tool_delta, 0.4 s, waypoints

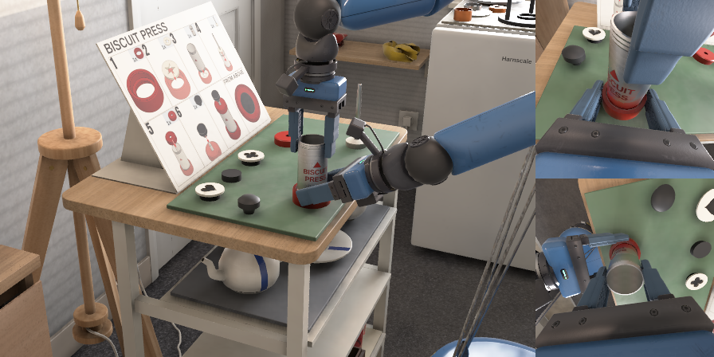R 80 465 1142, 0 100 0, -92 0 40, 51. L 87 545 1139, -75 45 48, 54 0 84, 66. Base. Camera 579, 0 42 91, 100 0 0

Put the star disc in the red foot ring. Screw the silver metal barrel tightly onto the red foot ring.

R501500500500500523491 L500499499502500499491 B500500500
